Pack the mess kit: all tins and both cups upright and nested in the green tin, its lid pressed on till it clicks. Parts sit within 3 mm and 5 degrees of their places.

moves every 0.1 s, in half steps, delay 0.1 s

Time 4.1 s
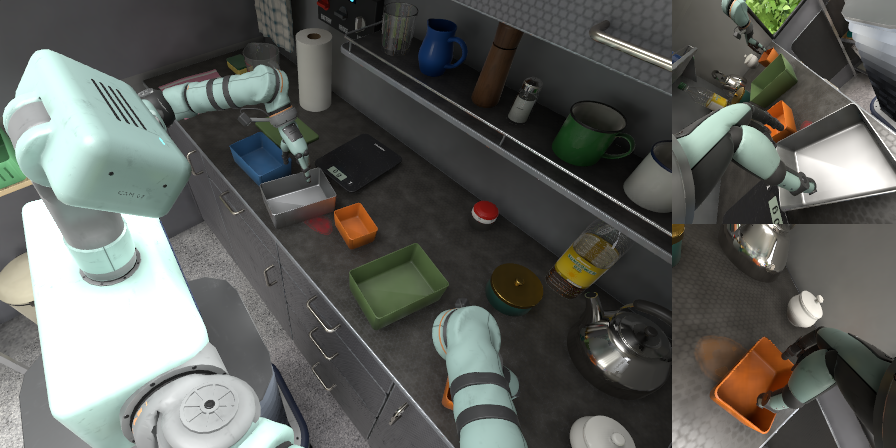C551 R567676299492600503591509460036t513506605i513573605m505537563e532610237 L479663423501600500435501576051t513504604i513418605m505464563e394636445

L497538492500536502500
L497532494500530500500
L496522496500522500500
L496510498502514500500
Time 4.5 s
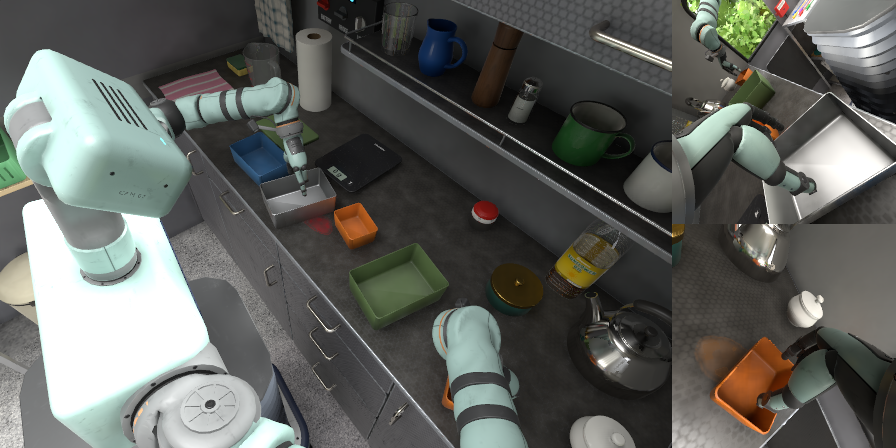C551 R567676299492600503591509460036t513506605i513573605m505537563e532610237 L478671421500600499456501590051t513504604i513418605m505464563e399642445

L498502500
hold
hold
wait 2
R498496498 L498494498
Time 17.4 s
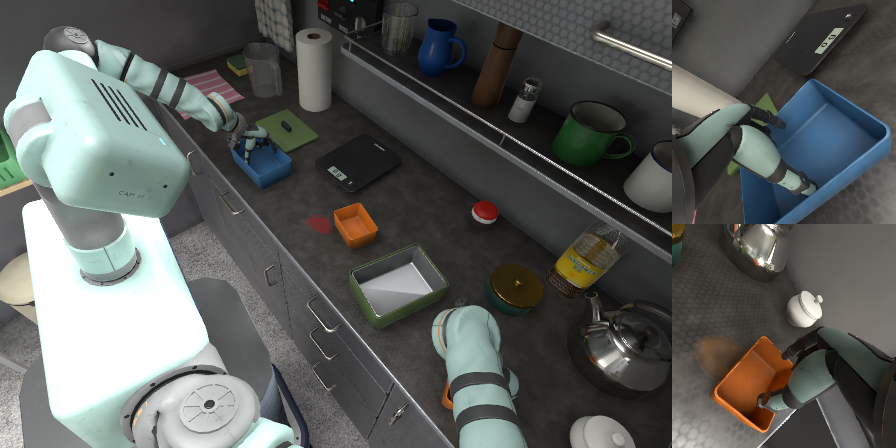C551 R566675299492600503591509460036t513506605i513573605m505537563e532610237 L449682460500600499422499437053t513506604i518417606m505463563e370596435

Lt500520492
Lt501522491i502485494
hold
Lt501521489
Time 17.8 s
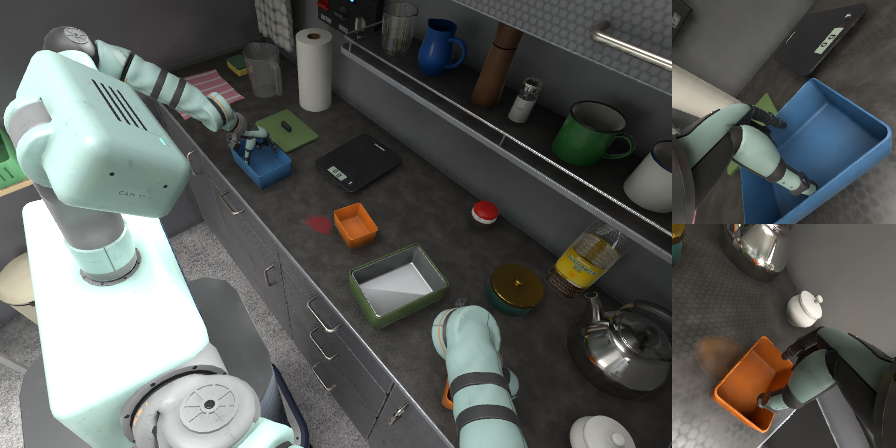C551 R566675299492600503591509460036t513506605i513573605m505537563e532610237 L449682460500600499422499437054t514507604i518418606m505463563e371596435

Lt502521489i501482493
hold
hold
L496488498
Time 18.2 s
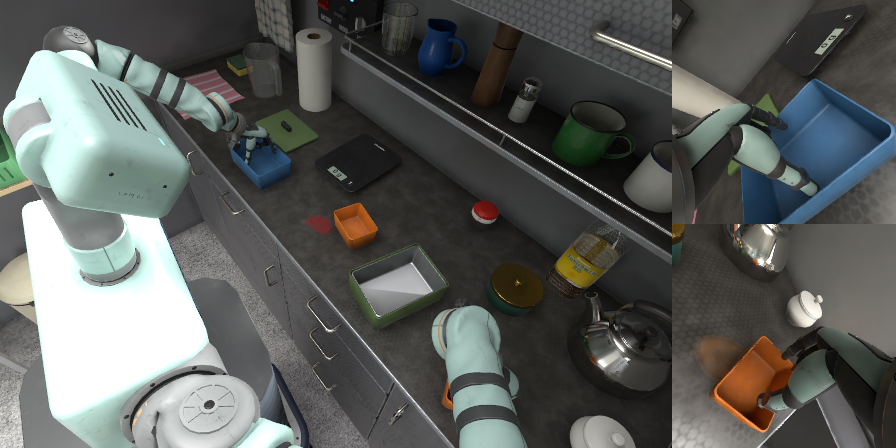C551 R566675299492600503591509460036t513506605i513573605m505537563e532610237 L449682460500600499422500437054t515508604i518420607m505463563e371596435

L498476498500504500500
L503458492500512500500
L510444481500518500500
L526440463500526500500
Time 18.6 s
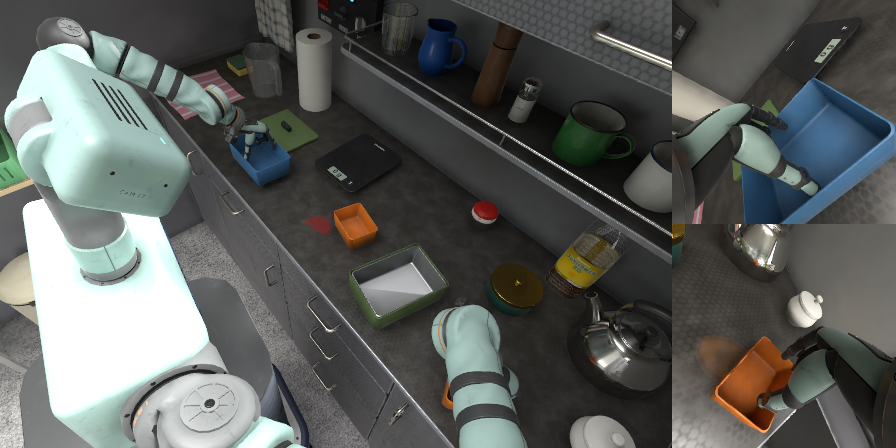C551 R566675299492600503591508460036t513506605i513573605m505537563e532610237 L450676459500600499419500442054t516508604i519420607m505463563e371591433

L542442446500532500500
L551452435500534500500
L558464428500536500500
L561474424500536500500e494636558
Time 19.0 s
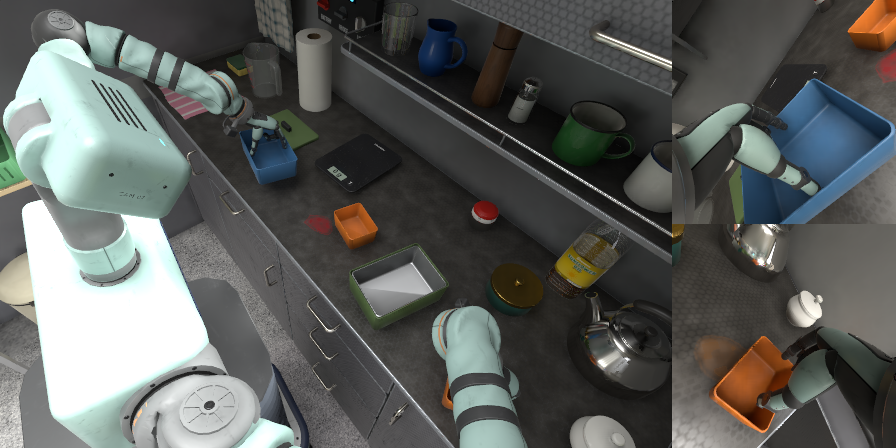C551 R566675299492600503591509460036t513506605i513573605m505537563e532610237 L460665447499600500407499463054t516508604i518420607m505463563e372587431

L558480426498536500500
L561484424498536498500
L563488420500536498500
L565490419500536500500
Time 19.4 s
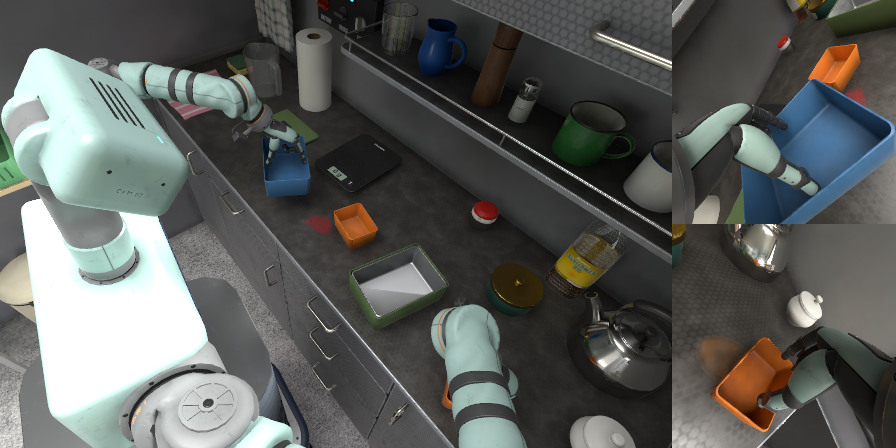C551 R566675300492600503591508460036t513506605i513573605m505537563e532610237 L474662430500600499401499490054t516508604i518420607m505463563e376616442

L565494419500536500500
L563496420500536498500
L563496422500536498500
L561496422498536500500
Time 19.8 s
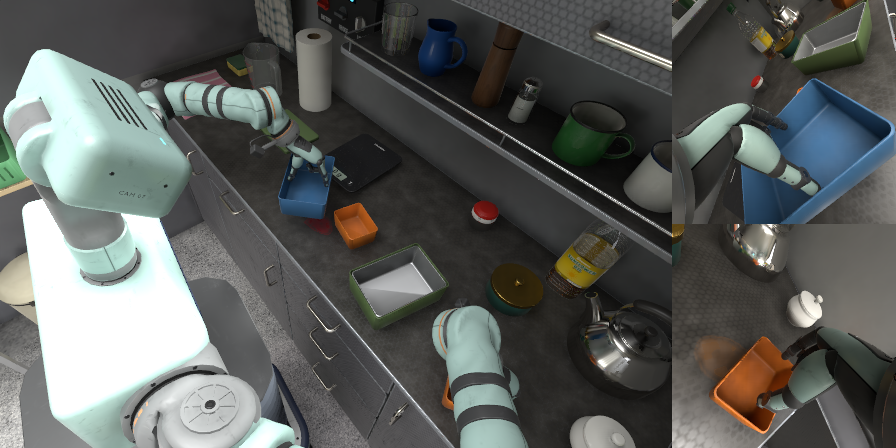C551 R566675299492600503591509460036t513506605i513573605m505537563e532610237 L489661412499600500402499518054t516508604i518420607m505463563e397630447

L561496422498536500500e604538485
L563496422500534498500
L563496422500534498500
L563494422498536498500
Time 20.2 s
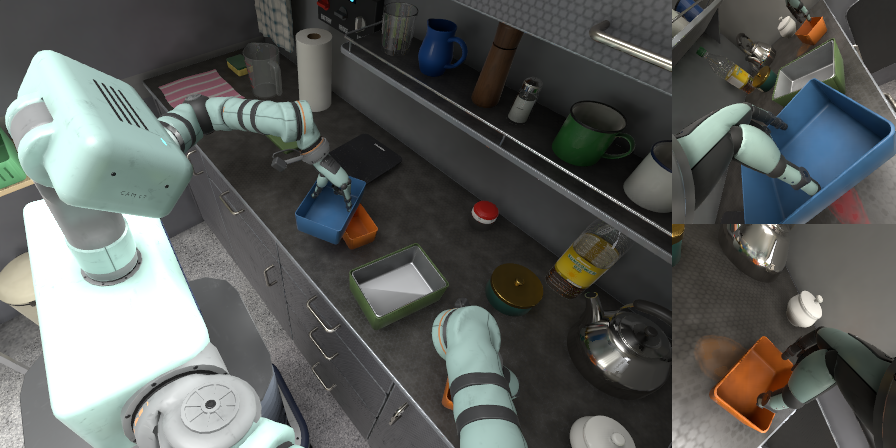C551 R566675299492600503591509460036t513506605i513573605m505537563e532610236 L503661395499600501410499544054t516508604i518420607m505463563e420638444

L561496422498536498500
L561496422498534498500
L563496424498534500500e589512441
L563496424500536498500
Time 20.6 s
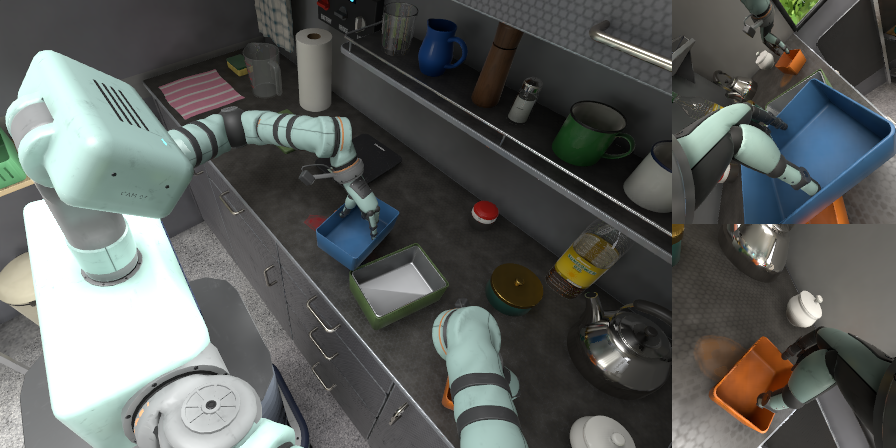C551 R566675299492600503591509460036t513506605i513573605m505537563e532610236 L517661378499600500426499567054t516508604i518420607m505463563e441640435

L563498424500536498500
L561500424498534498500
L558498430498532498500
L542500448498524498500
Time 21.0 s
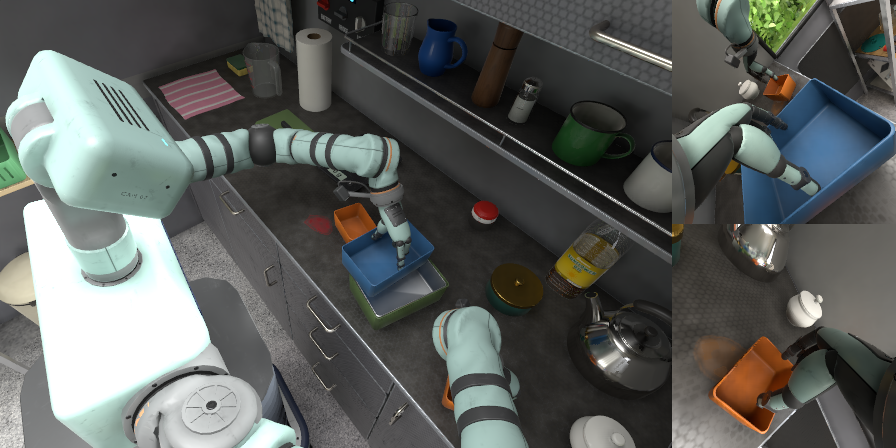C551 R567675299492600503591509460036t513506605i513573605m505537563e532610236 L531662360499600501447499585054t516508604i518420607m505463563e460640419

L523500470498514498500
L509498491
L500496500
L498496504500500498500
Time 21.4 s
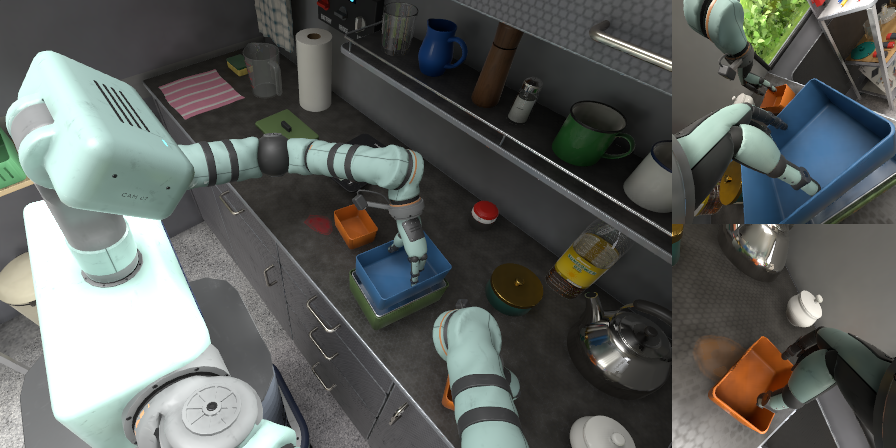C551 R566675299492600503591509460036t513506605i513573605m505537563e532610236 L537662354499600500456499590054t516508604i518420607m505463563e467638410

hold
hold
hold
hold
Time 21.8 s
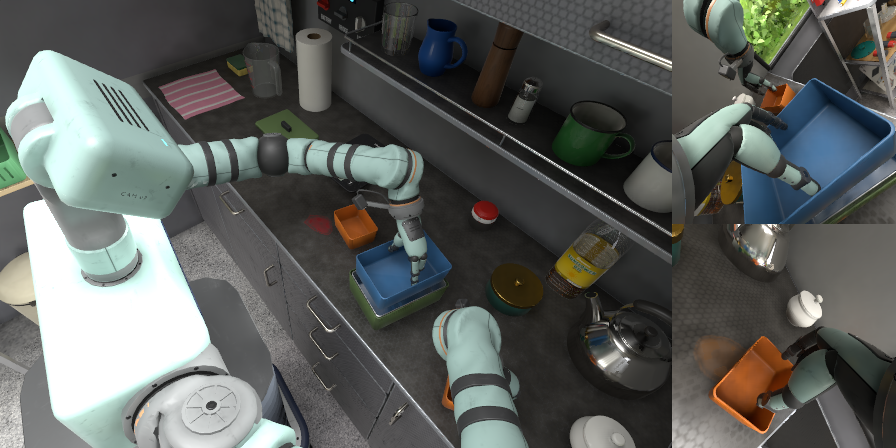C551 R566675299492600503591509460036t513506605i513573605m505537563e532610236 L537662354500600500456500590054t516508604i518420607m505463563e467638410

hold
L496496504
hold
hold
hold
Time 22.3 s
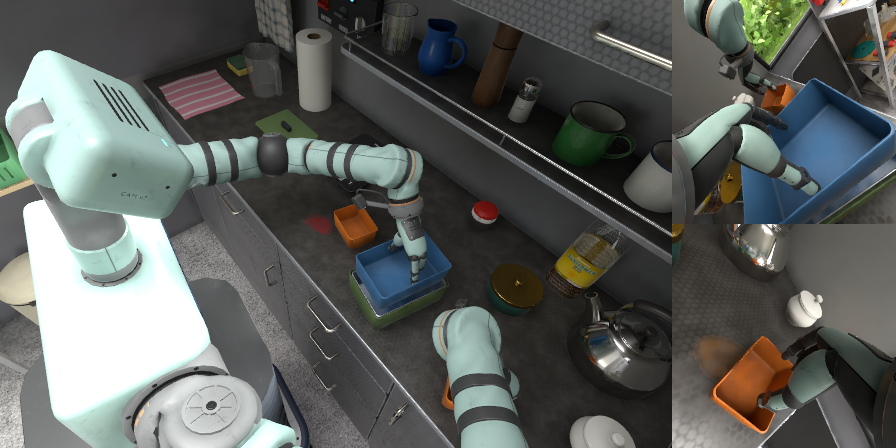C551 R566675299492600503591509460036t513506605i513573605m505537563e532610236 L537662355500600500456500590054t516508604i518420607m505463563e467638410

L496506502496502500500
L496520504494504497500
L498538504496504498500
L498550502
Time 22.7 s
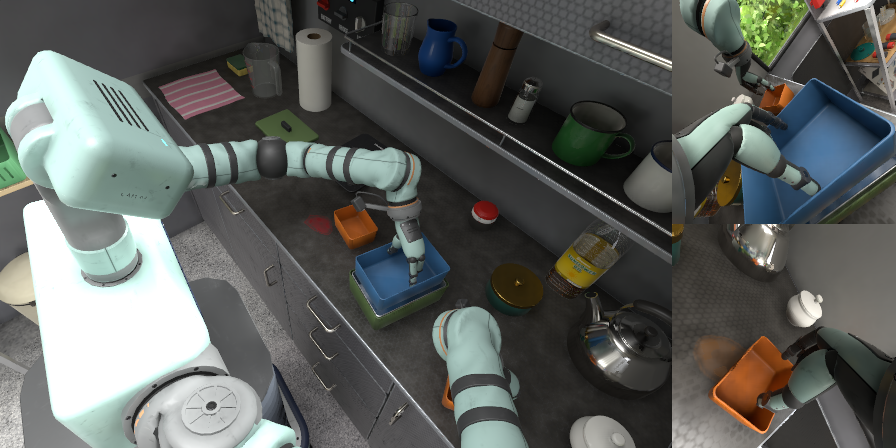C551 R566675299492600503591509460036t513506605i513573605m505537563e532610236 L537666355501600498457502590054t516508604i518420607m505463563e466641410

L496548500
L496542500
L496532500
L496524502
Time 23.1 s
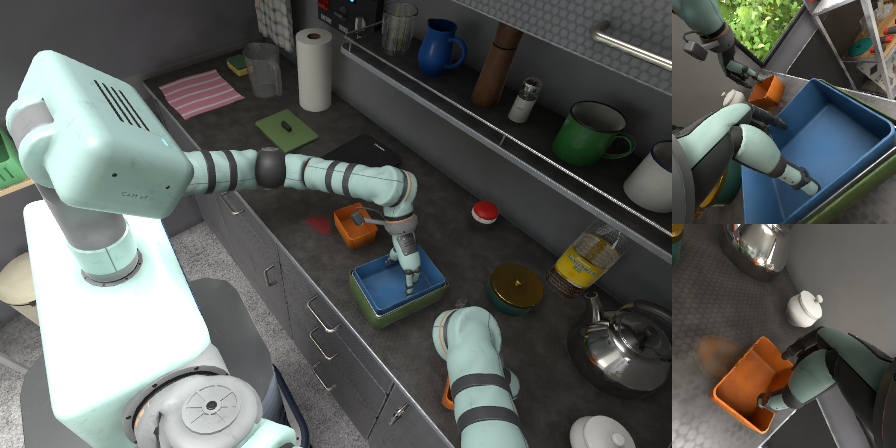C551 R566675299492600503591509460036t513506605i513573605m505537563e532610236 L537677355501600497458503591054t516508604i518420607m505463563e464647409

L496516502
L498508500
hold
L496498502
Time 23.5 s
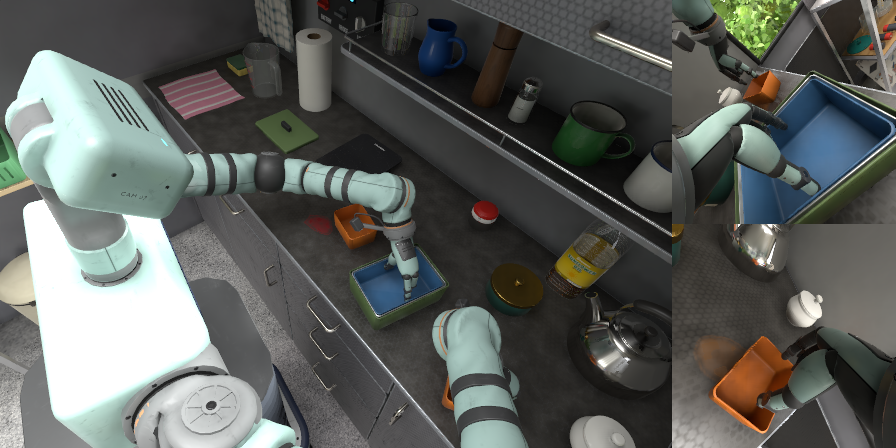C551 R566675299492600503591509460036t513506605i513573605m505537563e532610236 L537680355501600497458503591054t516508604i518420607m505463563e463650408

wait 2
Lt497498501i494499499
L498496500t497492501i494505499
L498492500t497489501i495507499
L498486500t499488500i499504499
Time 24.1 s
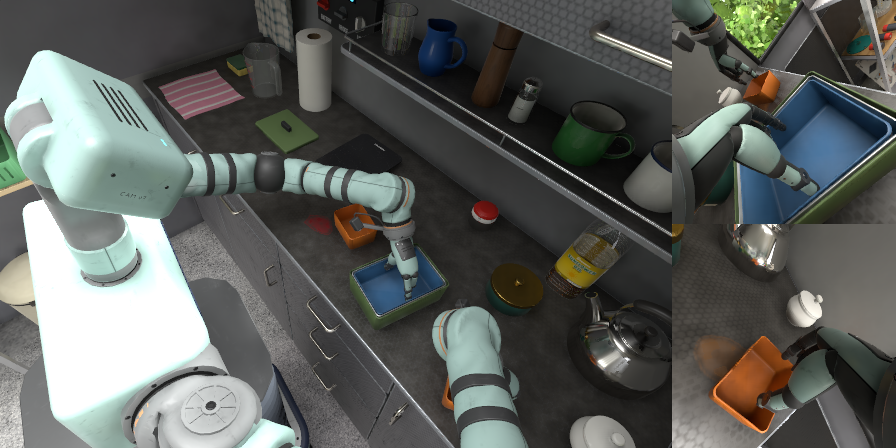C551 R566675299492600503591509460036t513506605i513573605m505537563e532610236 L537680355501600498458502591052t514507605i514420606m505463563e463650408

L496472500i500502499
L493458505t500498500i500502500
L485456525502500500500t500501500i500502500
L475464546504500500500t500488500i500514500m500500498
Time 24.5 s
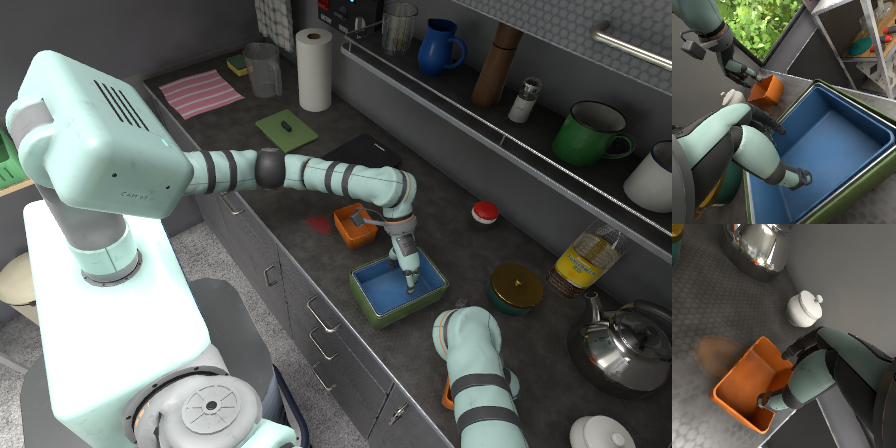C551 R566675299492600503591509460036t513506605i513573605m505537563e532610236 L537675355501600498458503591038t513495605i513426605m505463563e464647409

L464474569504500502500t500500499i500501500m500500499
L456484586506500503500t500495500i500505500
L452490591506500503500t500504500i500493500m500500501
L452494591506500505500e453500547
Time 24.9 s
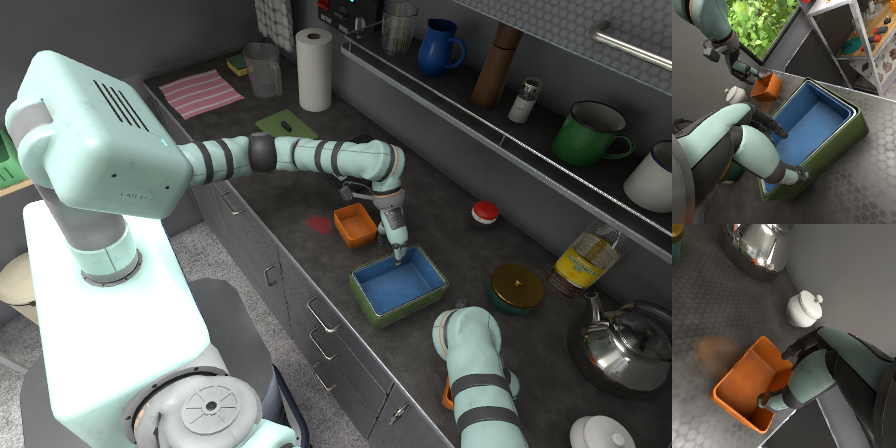C551 R566675299492600503591509460036t513506605i513573605m505537563e532610236 L530670369500600501458499591032t513492605i513432606m505463561e457644420

L454500589506500505500
L454506588506502503500
L459516580506502503500
L467522565506500503500
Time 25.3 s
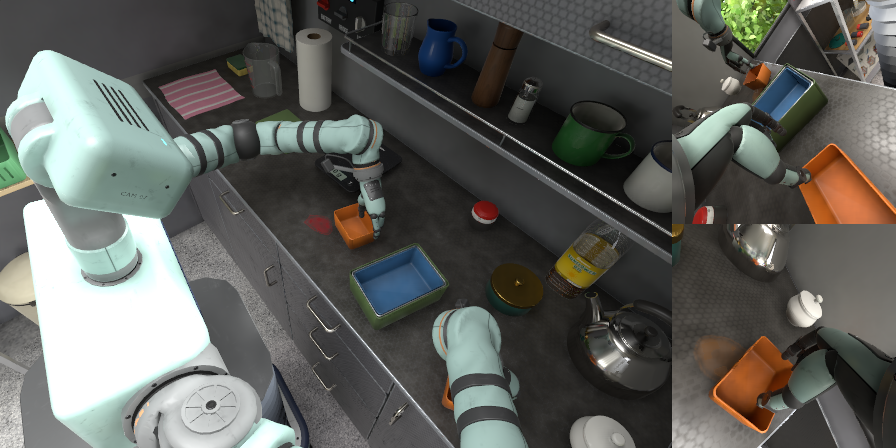C551 R566675299492600503591509460036t513506605i513573605m505537563e532610236 L520670389498600505458495591036t513494605i513427606m505463562e446644430

L478522540
L488520517502500502500
L496510504
hold
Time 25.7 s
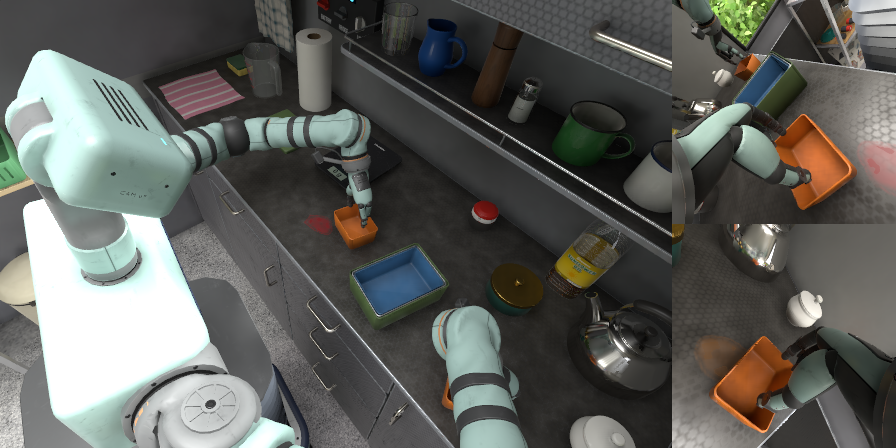C551 R566675299492600503591509460036t513506605i513573605m505537563e532610236 L515675399497600507458492590036t513494605i513427606m505463562e440646433

hold
hold
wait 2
L498498498
hold
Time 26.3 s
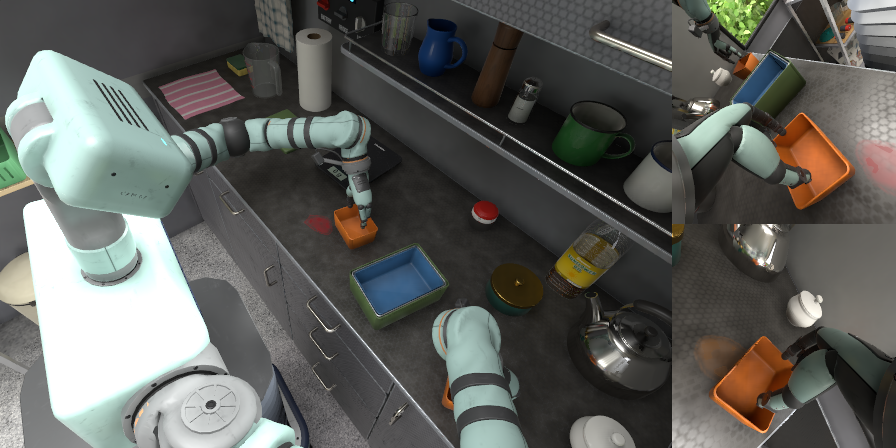C551 R566675299492600503591509460036t513506605i513573605m505537563e532610236 L515676399496600508458492590036t513494605i513427606m505463562e440646433

hold
hold
L498510500
L498526502502500500500
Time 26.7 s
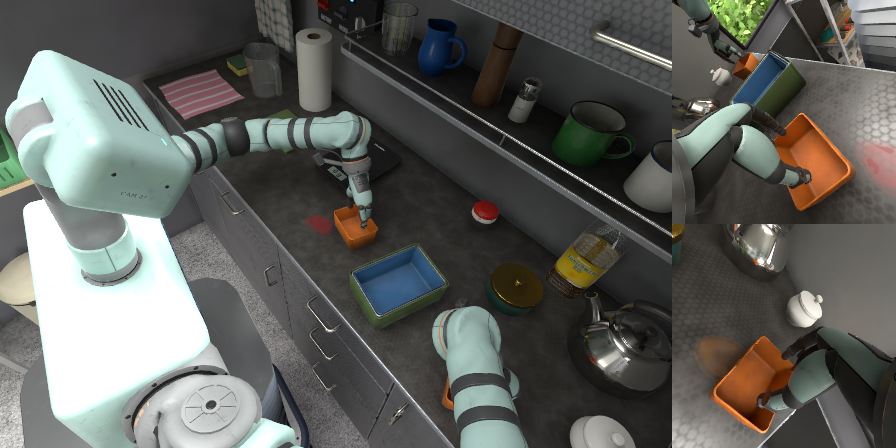C551 R566675299492600503591509460036t513506605i513573605m505537563e532610236 L515676399497600508458492590036t513494605i513427606m505463562e440646433

L498536502
L498540500
L498532500
L498518500
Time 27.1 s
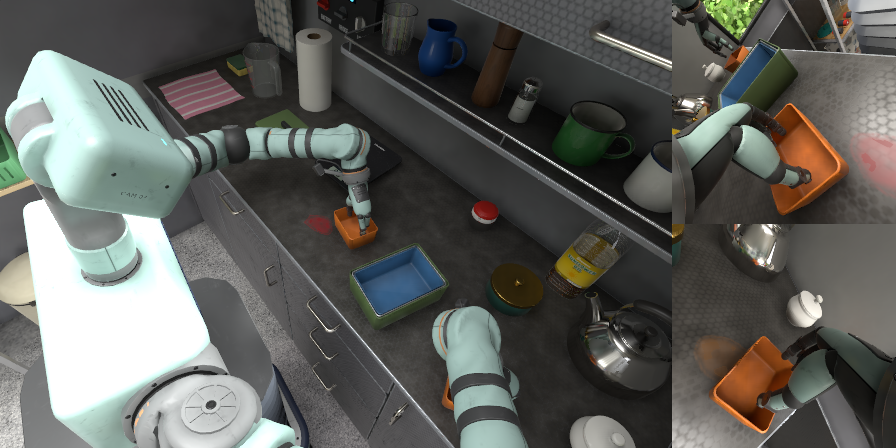C551 R566675299492600503591509460036t513506605i513573605m505537563e532610236 L515685399496600508458491590036t513494605i513427606m505463562e439650432

hold
hold
L498498500
hold
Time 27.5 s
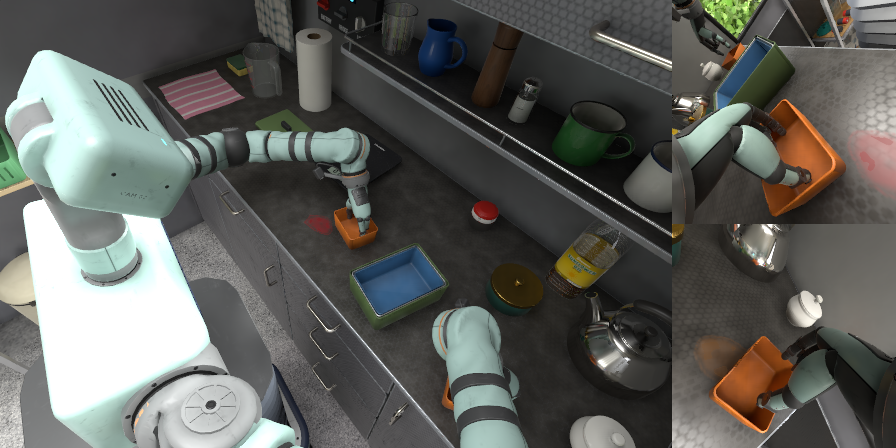C551 R566675299492600503591509460036t513506605i513573605m505537563e532610236 L515687399496600509458491590036t513494605i513427606m505463562e439652431

Lt500508500i504493500
Lt501504501i503492500
Lt501504500i504492499
Lt501505500i504492499
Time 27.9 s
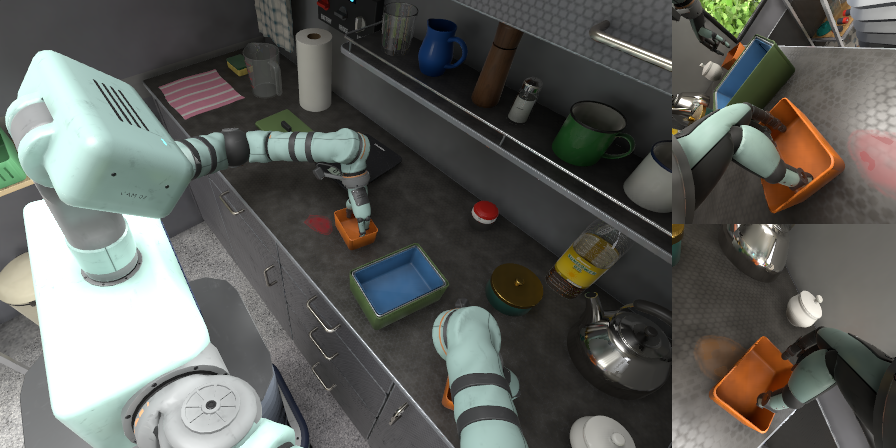C551 R566675299492600503591509460036t513506605i513573605m505537563e532610236 L515687399496600509458491590043t513498606i516422606m505463562e439652431

Li505492498
Lt501507499
Lt501511498i503492498
Lt500516496i500492498
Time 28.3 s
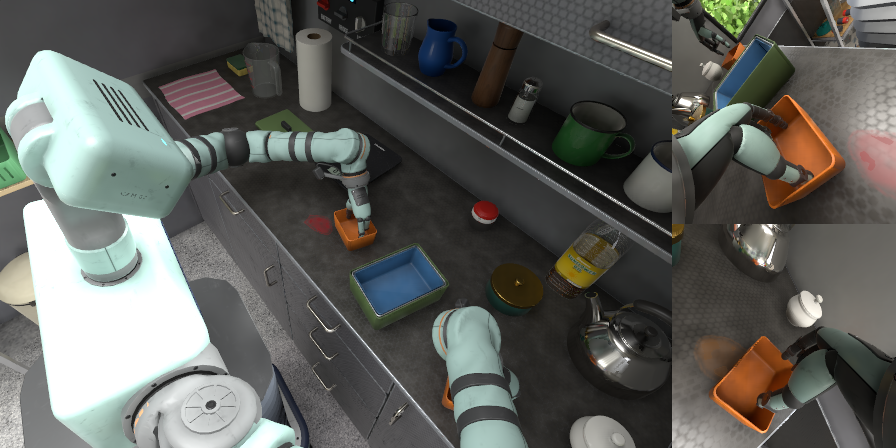C551 R566675299492600503591509460036t513506605i513573605m505537563e532610236 L515687399496600509458491590042t515496606i520420606m505463562e439652431

Li497492498
hold
hold
L496488500
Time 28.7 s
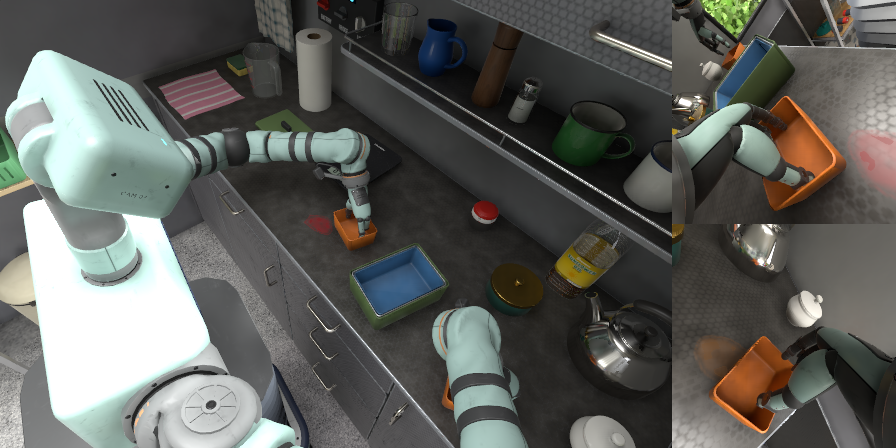C551 R566675299492600503591509460036t513506605i513573605m505537563e532610236 L515687399496600509458491590043t515498606i518421606m505463562e439652431

L496476500
L498462498
L503448494
L512432483500498500500
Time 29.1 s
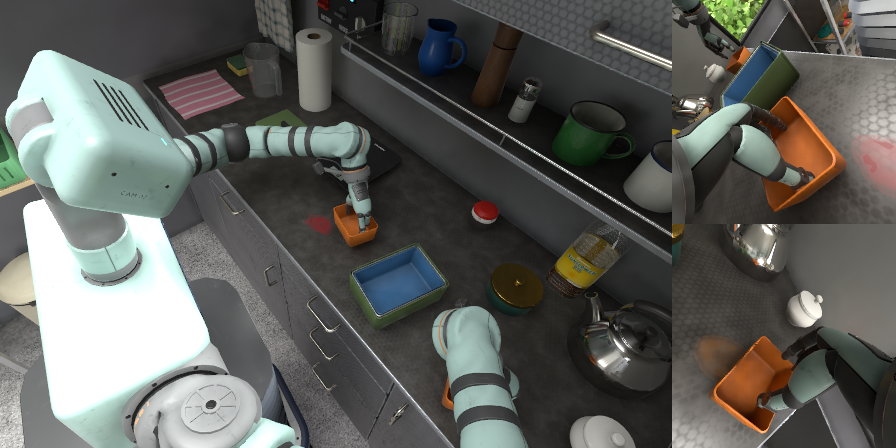C551 R566675299492600503591509460036t513506605i513573605m505537563e532610236 L515681399496600509458491590043t515498606i517421606m505463562e439649432

L522428468
L536438450498498500500
L549456437
L556474428500498500500
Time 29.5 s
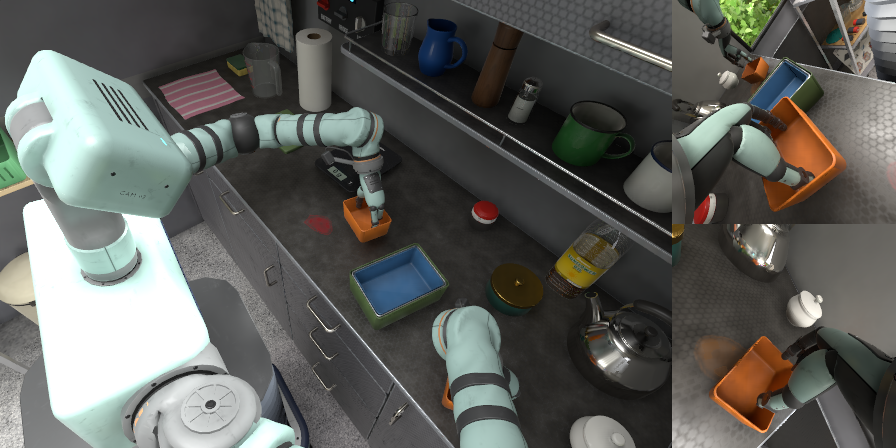C551 R566675299492600503591509460036t513506605i513573605m505537563e532610236 L522668390496600508457491590043t515498606i517421606m505463562e447641431

L557488424500496498500e565494439
L557496422500496498500
L557496422
L554500426500498498500
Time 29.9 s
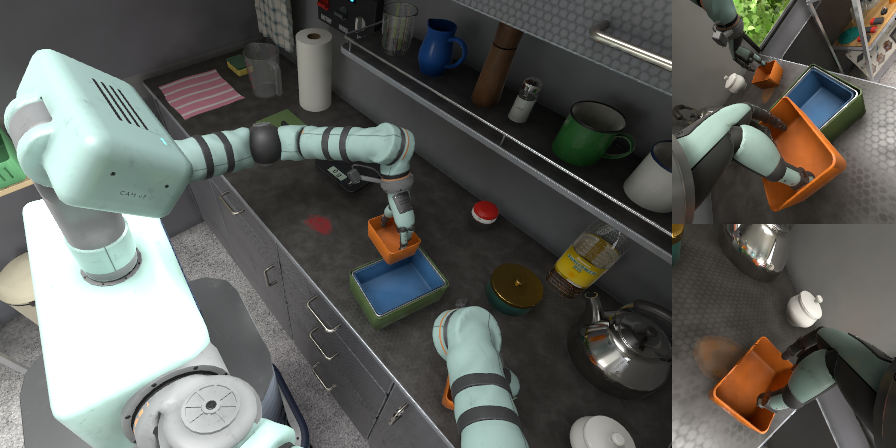C551 R566675299492600503591509460036t513506605i513573605m505537563e532609236 L535666374495600508455491589043t515498606i517421606m505463562e461638418

L550502433
L533502455500498498500
L517502476
hold
